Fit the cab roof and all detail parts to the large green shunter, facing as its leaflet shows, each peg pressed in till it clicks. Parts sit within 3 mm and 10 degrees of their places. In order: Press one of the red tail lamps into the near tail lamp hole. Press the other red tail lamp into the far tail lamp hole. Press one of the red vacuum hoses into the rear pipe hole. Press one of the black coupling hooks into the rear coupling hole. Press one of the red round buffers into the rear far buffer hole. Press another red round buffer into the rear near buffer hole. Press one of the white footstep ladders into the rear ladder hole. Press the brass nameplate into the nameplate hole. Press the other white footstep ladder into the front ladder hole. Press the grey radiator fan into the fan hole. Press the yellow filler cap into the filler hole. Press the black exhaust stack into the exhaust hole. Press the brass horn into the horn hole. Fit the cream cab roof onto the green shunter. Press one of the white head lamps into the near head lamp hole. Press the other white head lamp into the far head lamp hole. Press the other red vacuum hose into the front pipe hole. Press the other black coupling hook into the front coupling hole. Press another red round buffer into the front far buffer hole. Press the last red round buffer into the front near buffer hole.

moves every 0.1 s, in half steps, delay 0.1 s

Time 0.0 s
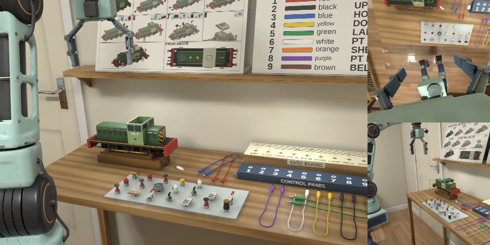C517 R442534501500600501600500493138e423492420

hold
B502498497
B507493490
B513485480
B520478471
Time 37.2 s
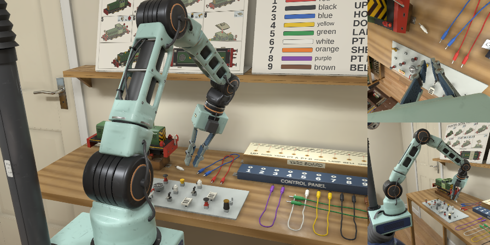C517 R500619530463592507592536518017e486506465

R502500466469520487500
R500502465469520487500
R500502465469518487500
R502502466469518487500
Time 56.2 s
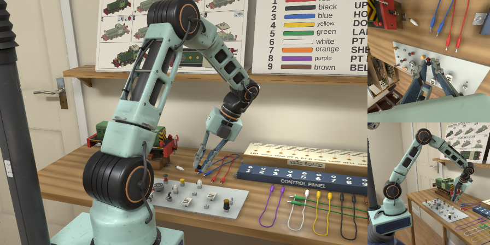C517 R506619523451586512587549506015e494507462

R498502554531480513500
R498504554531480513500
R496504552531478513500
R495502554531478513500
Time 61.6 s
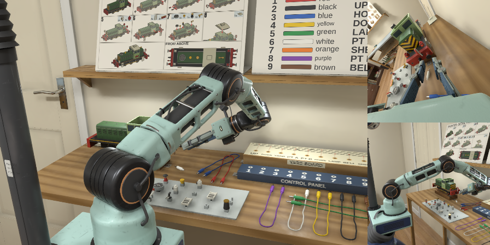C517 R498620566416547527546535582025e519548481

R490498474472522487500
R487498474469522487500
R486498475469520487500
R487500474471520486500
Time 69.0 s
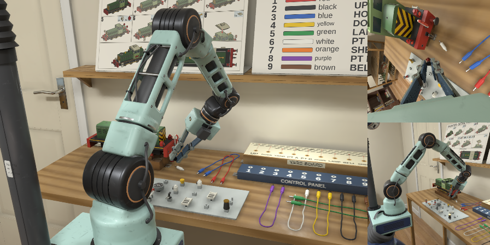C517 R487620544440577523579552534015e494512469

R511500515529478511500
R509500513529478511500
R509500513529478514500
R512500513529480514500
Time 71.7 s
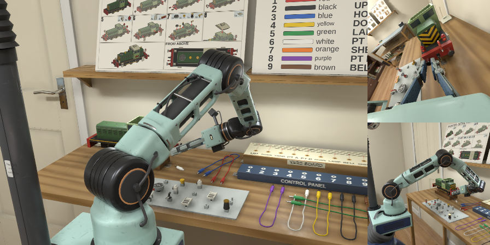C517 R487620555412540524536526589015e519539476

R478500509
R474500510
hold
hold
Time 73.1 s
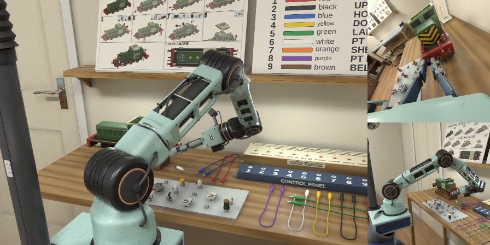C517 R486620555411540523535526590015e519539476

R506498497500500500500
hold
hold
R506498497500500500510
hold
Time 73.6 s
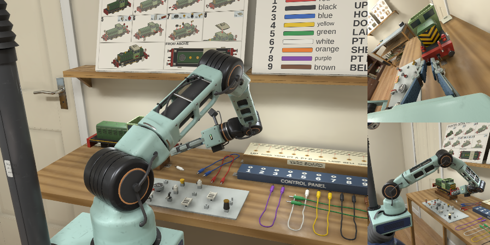C517 R486620555411540524536526590016e519539476

hold
hold
R506502497
R517502492
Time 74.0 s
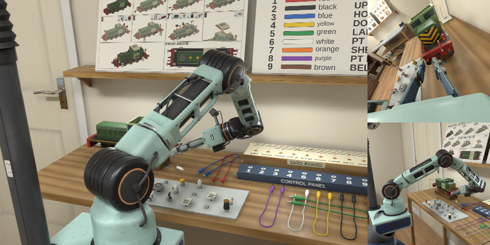C517 R487620554411540524536526590025e519539475

R527498489496502498500
R528494486489508494500
R526486481482512489500
R528478477478516485500
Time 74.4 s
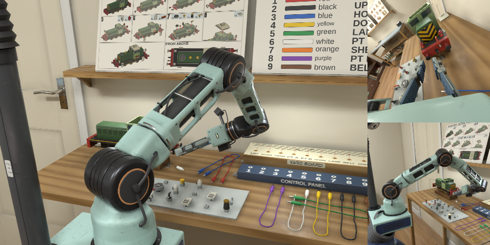C517 R493619552413544525540530587025e520537474

R528474474474520483510
R522470474472520485500
R518468475472518485500
R518466475471518483500
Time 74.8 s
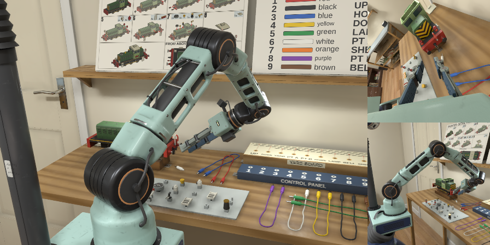C517 R498613546423558527556540573035e513524468

R518464475471520483500
R517466474472520485500
R517466474472518485500
R515464475471518483500
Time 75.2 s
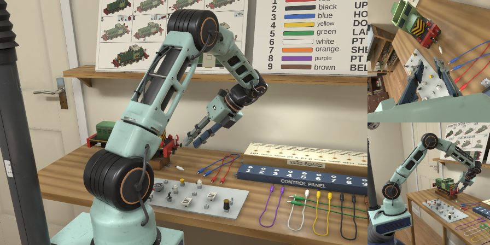C517 R502605540437574523572546551035e501511462

R515464475471520483500
R515464475472520485500
R517464474472518485500
R517464474471518483500
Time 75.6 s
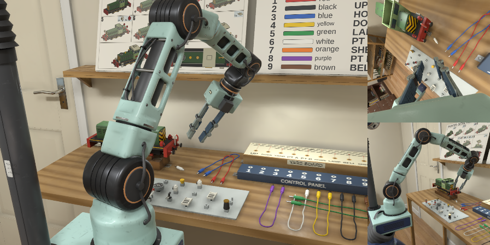C517 R506597534449585515584545530035e492505459

R517464474471520483500
R515466475472520485500
R514468477475518485500
R512472481479514486500
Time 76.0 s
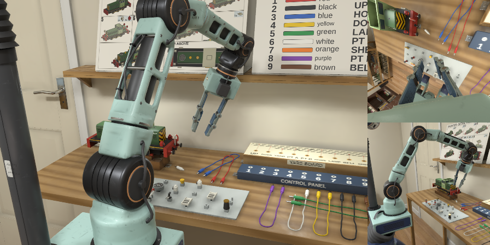C517 R509590529460592506591539510035e488502458

R509478483483510491500
R506486489487506495500
R505492493492504497500
hold
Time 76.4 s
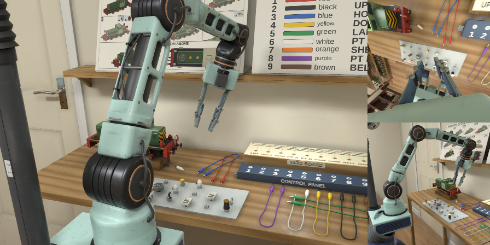C517 R511586526467594498594533499035e485502458

hold
R500502500500500500500
hold
B496500500
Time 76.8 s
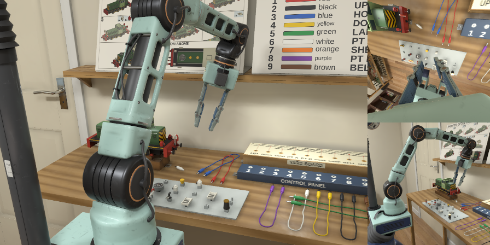C517 R511586526467594497594533499035e485502458

B485500500
B470501501
B457501501
R499498499 B447500501
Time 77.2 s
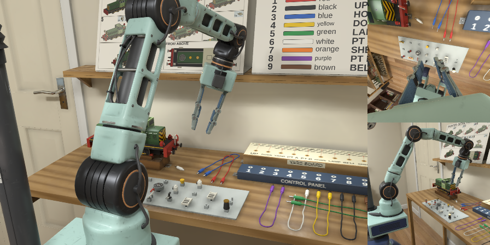C517 R507586518467594497594533499035e483502452

B443500501
B445500501
B451500501
B461500500
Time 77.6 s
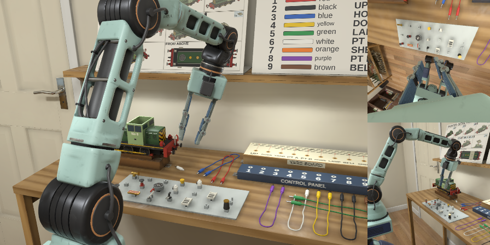C517 R498586496467594497594533499035e474502431

B475501500
hold
hold
hold
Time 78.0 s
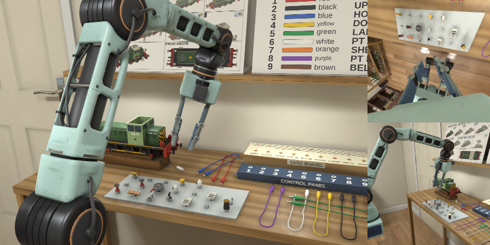C517 R494586488467594497594533499035e469502420

hold
hold
hold
R511518509494504497500
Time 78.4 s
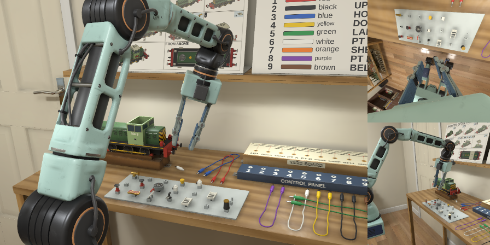C517 R494586488467594497594533499035e469502420

R522536518489508494500
R533556527483512491500
R539566532479516486500
R545576535475518485500
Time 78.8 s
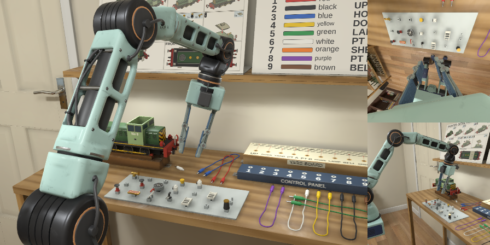C517 R500594493471595490595528489035e472507427

R546582536474518483500
R543584536475518485500
R539580532477518483500
R531570523480516483500
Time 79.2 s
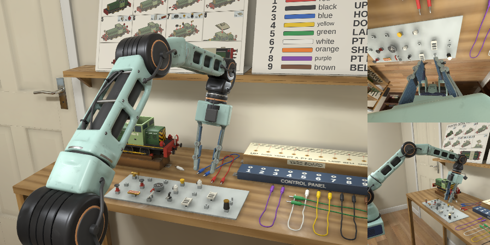C517 R510612500479595475595513472035e477524445

R522556515484514488500
R512540511488510492500
R507528505492506494500
R501514501
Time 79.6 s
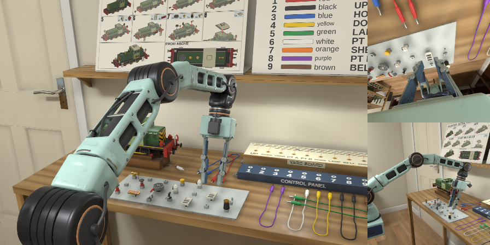C517 R514623504484592465593502463035e480540455

hold
hold
hold
hold
hold
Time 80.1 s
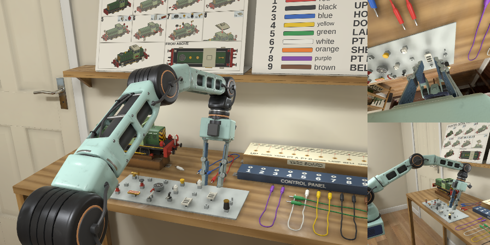C517 R514624504485592464593501462035e479542456

R501500501
R501500504
hold
hold
hold
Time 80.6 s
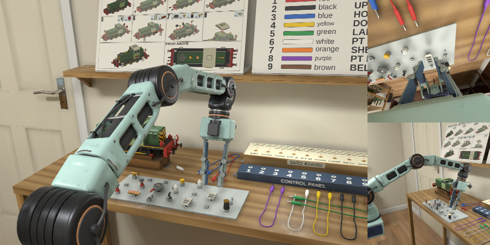C517 R514624504485592464593501462035e480542456

R501518499
R501534499
R501534499
R501520501
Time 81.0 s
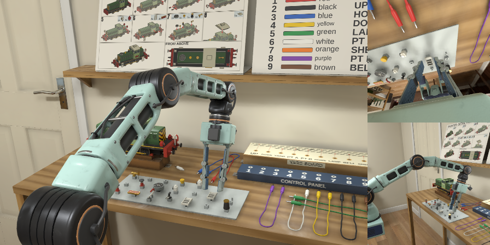C517 R514629504485592464593501462035e480544456

R500510500
hold
hold
R501500501499502499465
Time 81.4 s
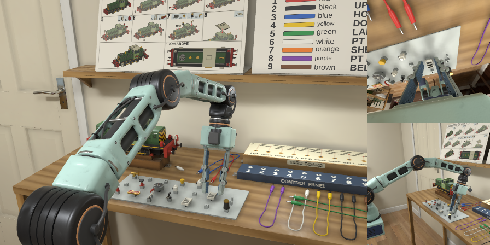C517 R514631504485592464593501462035e480545457

hold
R500500500500500500500
hold
hold
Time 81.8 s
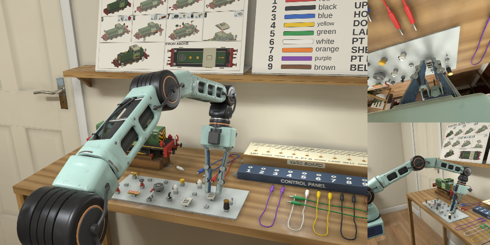C517 R514630504485592464592500462021e480545457

hold
hold
R500496500
R500490500
R500480500
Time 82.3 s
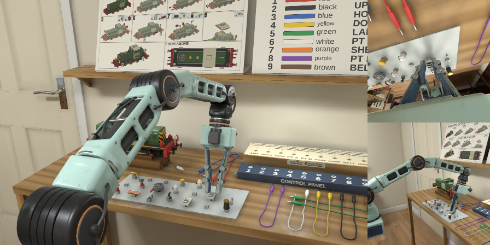C517 R514630504485592464592500462021e480545457

R500476500
R500484500
hold
hold
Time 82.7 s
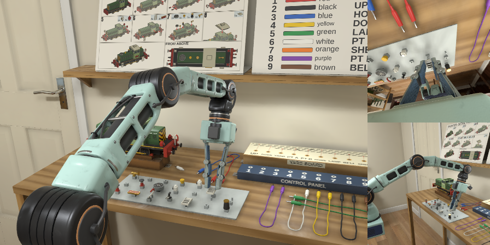C517 R514626504485592464592500462021e480543456

R494490505510500496500
R485480511517500492500
R472474517526500490500
R463480525530500489500
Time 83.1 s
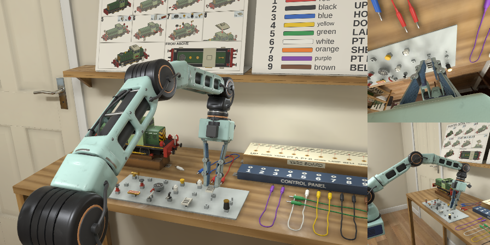C517 R513624505487595470592500461021e477537454

R459482529533500486500
R453486532533500486500
R450488534533500486500
R450490534533500486500
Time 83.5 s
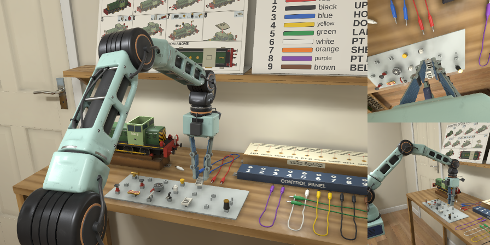C517 R503620512498600497592501462021e464516442

R449492536535500488500
R449492536535500488500
R449494536533500486500
R450494534533498486500
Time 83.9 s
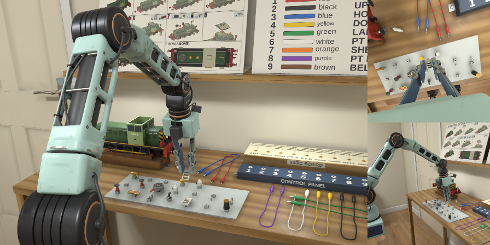C517 R493619519507598519592501461021e457509435

R450496537535498488500
R450498537535500488500
R451500536533500486500
R450498537533500486500
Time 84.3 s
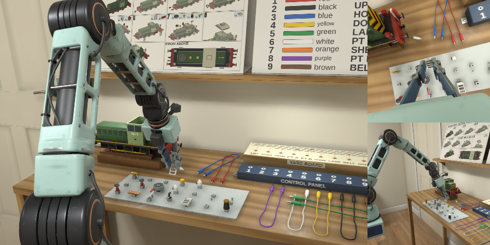C517 R482618527516589543593502462021e449504430

R450498537533500486500
R450500537535500485500
R454500539535500485500
R457498539535500485500e415536520
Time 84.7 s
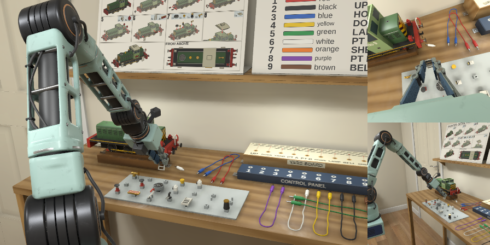C517 R471618535524573564593502463021e434506431

R460498539533500486500e422544524
R467498538533500486500
R474498537529500487500
R484500530523500490500
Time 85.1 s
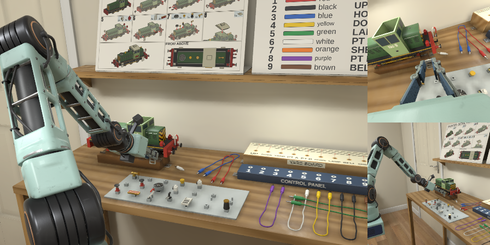C517 R462618543531553579593502463021e417515436

R492500524517500492500
R496500517512500495500
R495500510
R500500503503500500500
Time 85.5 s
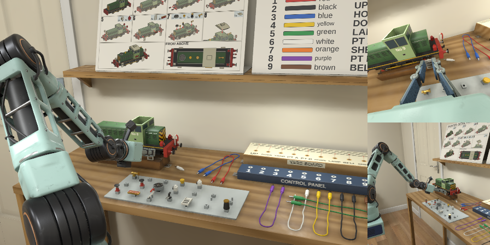C517 R460618549534539586593501463021e409523440

hold
hold
R502502509501500501500
R508504517
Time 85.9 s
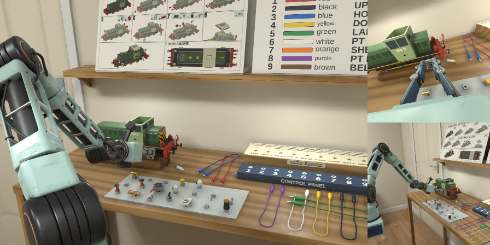C517 R460618549534538586593502463021e409524441

R509504516501500501500
R505502512
R505500512
R505500514
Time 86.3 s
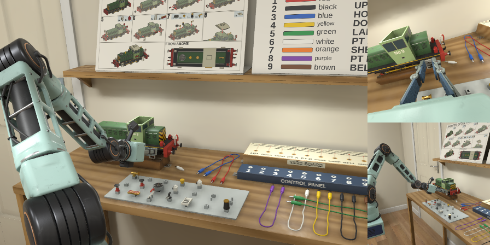C517 R462618552533537586593503463021e411525443

R505500514
hold
hold
R504502510
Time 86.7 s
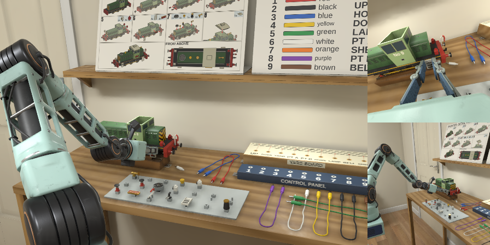C517 R462618554533538586593503463021e411525444

R506502516
R506502519
R507502520
hold
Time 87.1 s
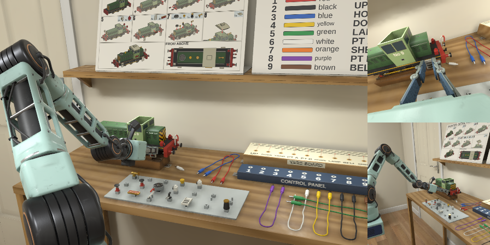C517 R462618554533538586593503463021e412526444

hold
R502502511
R500502503
R500502500
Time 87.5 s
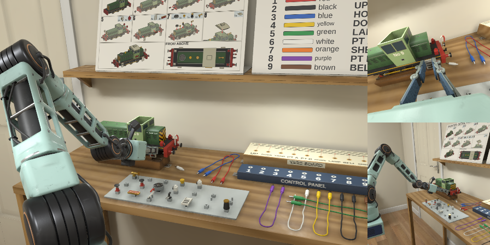C517 R462618554534538586593503463021e412526444

R499502499
hold
hold
R499500499500500500510
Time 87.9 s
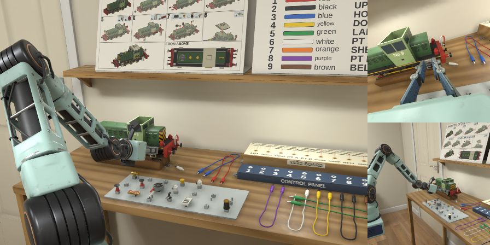C517 R462618554534537587593503463021e411526444

hold
hold
hold
R499500496
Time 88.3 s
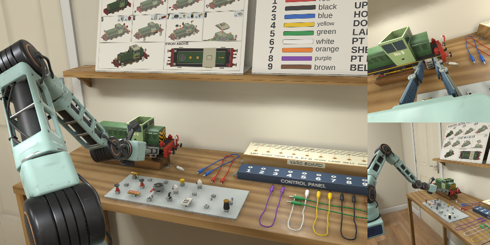C517 R462618554534537586593503463031e411525444

R494500484
R490500474496500501500
R489500470486500505500
R489502467477500510500
